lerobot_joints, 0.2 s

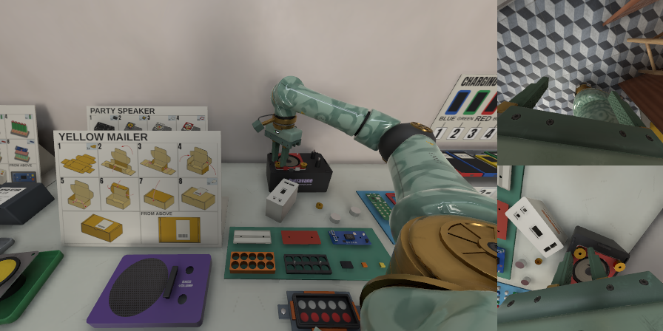R joints 94 77 -67 93 134 -128 -20, 484 -490 944, 1 1 -100, 99 -14 1, 28. L joints 46 66 -71 113 78 -81 83, 380 327 640, 0 0 -100, 17 -99 0, 110. Torso joints 217. Base. Head -44 34. Camera 184 -62 1269, 60 -58 -56, -69 -72 0
{"right_j1.pos": 93.7, "right_j2.pos": 76.8, "right_j3.pos": -67.2, "right_j4.pos": 93.2, "right_j5.pos": 134.4, "right_j6.pos": -128.3, "right_j7.pos": -20.3, "right_grip.pos": 25, "left_j1.pos": 46.5, "left_j2.pos": 65.7, "left_j3.pos": -71.1, "left_j4.pos": 113.4, "left_j5.pos": 78.1, "left_j6.pos": -80.7, "left_j7.pos": 83.4, "left_grip.pos": 100, "t1.pos": 216.8, "forward.pos": 0.0, "left.pos": 0.0, "turn_left.pos": 0.0, "pan.pos": -43.9, "tilt.pos": 34.0}

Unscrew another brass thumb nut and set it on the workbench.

{"right_j1.pos": 96.4, "right_j2.pos": 76.8, "right_j3.pos": -70.5, "right_j4.pos": 93.0, "right_j5.pos": 134.6, "right_j6.pos": -127.6, "right_j7.pos": 8.6, "right_grip.pos": 26, "left_j1.pos": 46.5, "left_j2.pos": 65.7, "left_j3.pos": -71.1, "left_j4.pos": 113.4, "left_j5.pos": 78.1, "left_j6.pos": -80.7, "left_j7.pos": 83.4, "left_grip.pos": 100, "t1.pos": 216.8, "forward.pos": 0.2, "left.pos": -0.1, "turn_left.pos": 0.0, "pan.pos": -43.9, "tilt.pos": 34.0}
